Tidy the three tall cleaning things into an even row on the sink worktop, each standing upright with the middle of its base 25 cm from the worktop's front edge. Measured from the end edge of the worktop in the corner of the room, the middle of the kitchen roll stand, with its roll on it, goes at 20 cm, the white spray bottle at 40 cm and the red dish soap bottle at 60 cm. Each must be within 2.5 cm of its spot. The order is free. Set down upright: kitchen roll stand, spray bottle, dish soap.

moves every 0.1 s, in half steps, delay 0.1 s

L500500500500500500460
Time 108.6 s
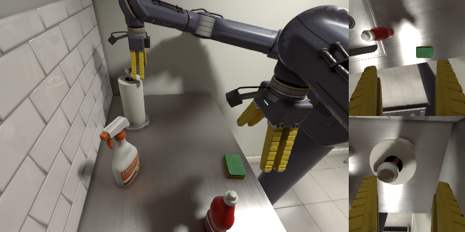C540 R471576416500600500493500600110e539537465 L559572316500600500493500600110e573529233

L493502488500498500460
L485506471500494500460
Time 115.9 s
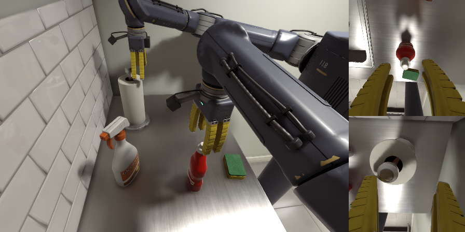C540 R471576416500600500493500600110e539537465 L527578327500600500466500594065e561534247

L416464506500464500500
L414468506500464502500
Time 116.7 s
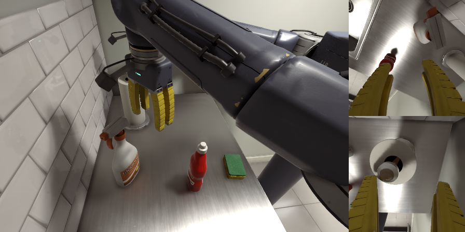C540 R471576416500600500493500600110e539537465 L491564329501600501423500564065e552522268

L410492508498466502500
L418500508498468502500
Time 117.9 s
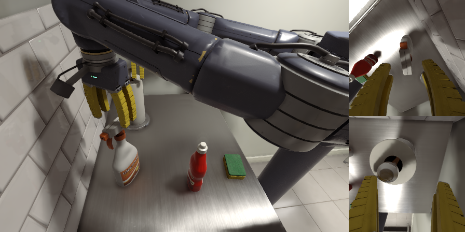C540 R471576416500600500493500600110e539537465 L469569331500600500408500538065e545523293

L500542502
L500530500
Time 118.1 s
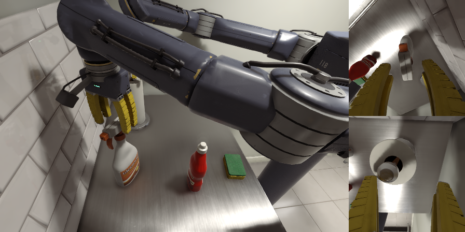C540 R471576416500600500493500600110e539537465 L469574332500600500408500538065e544528291

L500516500
hold
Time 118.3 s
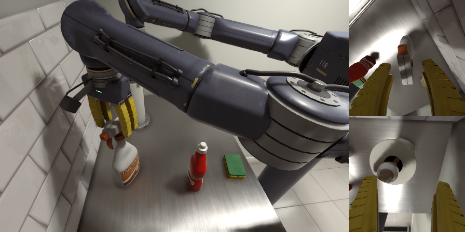C540 R471576416500600500493500600110e539537465 L469577332500600500408500538065e544530290

L500500500
L500500500500500500460
L500500498500500500460
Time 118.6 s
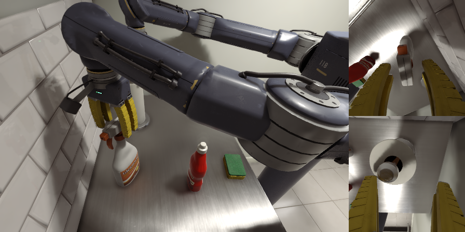C540 R471576416500600500493500600110e539537465 L469577332500600500408500538065e544530290

L500500500500500500460
hold
hold
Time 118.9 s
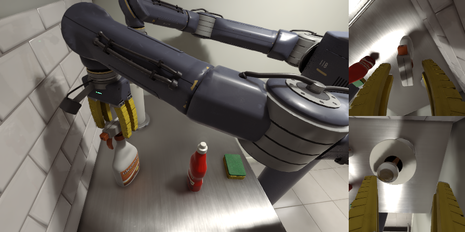C540 R471576416500600500493500600110e539537465 L469577331500600500408500538065e544530290

L500500500500500500460
L500500500500500500460
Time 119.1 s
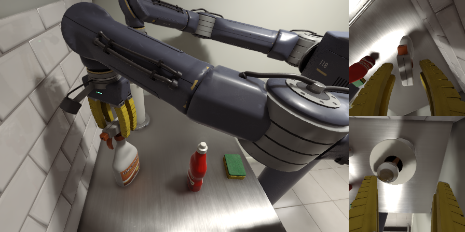C540 R471576416500600500493500600110e539537465 L469577332500600500408500538049e544530290

L500500500500500500464
hold
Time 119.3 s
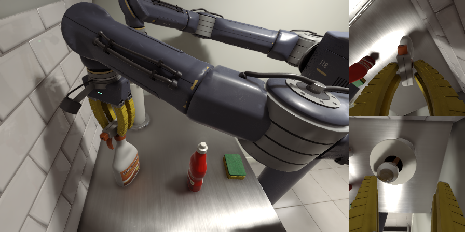C540 R471576416500600500493500600110e539537465 L469577332500600500408500538024e544530290

hold
hold
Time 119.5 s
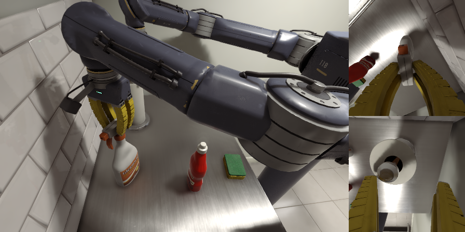C540 R471576416500600500493500600110e539537465 L469577332500600500408500538022e544530290

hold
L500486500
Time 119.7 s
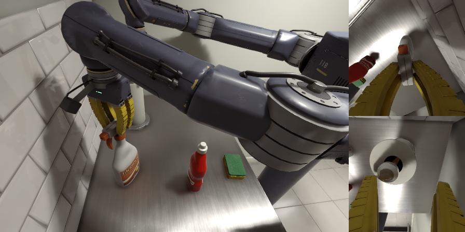C540 R471576416500600500493500600110e539537465 L469577332500600500408500538022e544530290

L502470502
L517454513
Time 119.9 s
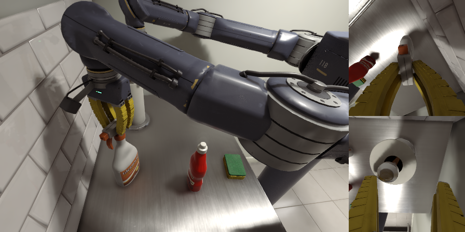C540 R471576416500600500493500600110e539537465 L469576331501600500408500538021e544530290

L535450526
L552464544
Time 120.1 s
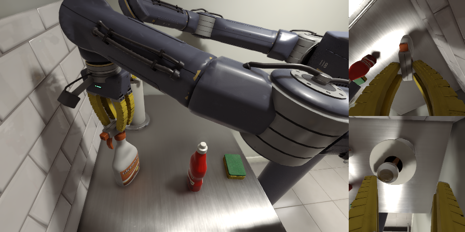C540 R471576416500600500493500600110e539537465 L470572332500600500408500538023e544527290

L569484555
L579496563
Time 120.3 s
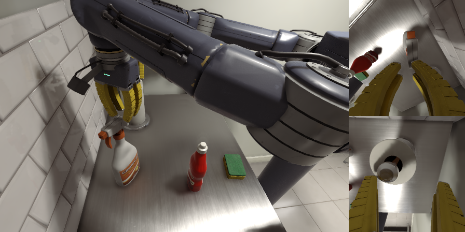C540 R471576416500600500493500600110e539537465 L475568337500600500408500538021e545524288

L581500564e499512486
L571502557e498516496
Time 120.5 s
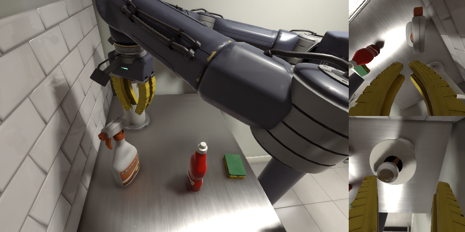C540 R471576416500600500493500600110e539537465 L484567343500600500408500538006e546524285

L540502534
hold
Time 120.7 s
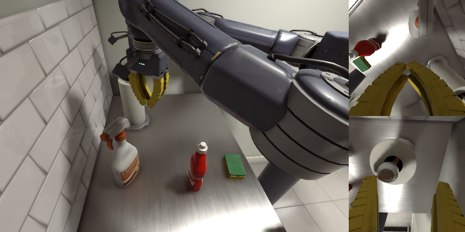C540 R471576416500600500493500600110e539537465 L491567350499600500408499538000e546526285

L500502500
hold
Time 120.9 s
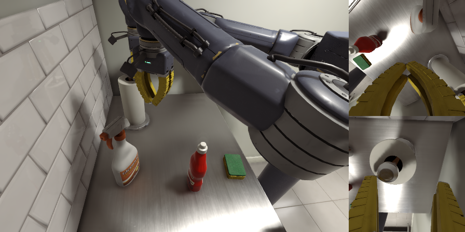C540 R471576416500600500493500600110e539537465 L493567351500600500408500538000e545526285

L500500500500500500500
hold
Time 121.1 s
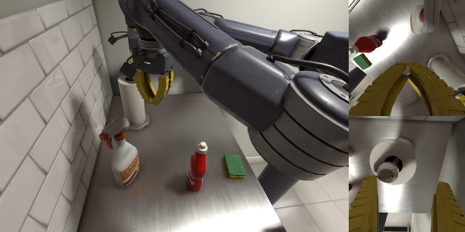C540 R471576416500600500493500600110e539537465 L493567351500600500408500538000e545526285

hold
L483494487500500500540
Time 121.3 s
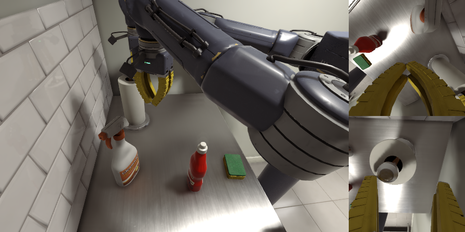C540 R471576416500600500493500600110e539537465 L493567351500600500408500538000e545526285

L465490472500500500540
L442488457500500500540
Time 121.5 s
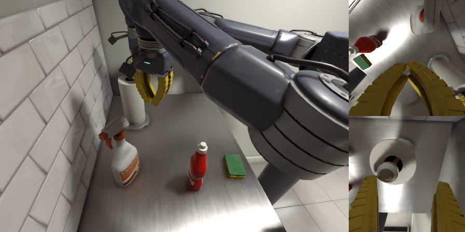C540 R471576416500600500493500600110e539537465 L492567350500600500408500538000e546526285

L427492445500500500540
L421492439500500500540
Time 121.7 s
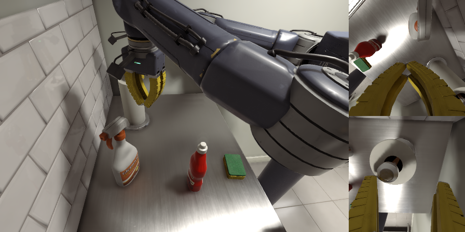C540 R471576416500600500493500600110e539537465 L486565346500600500408500538006e546524286

L425494441498500502540
L442496453498500502532
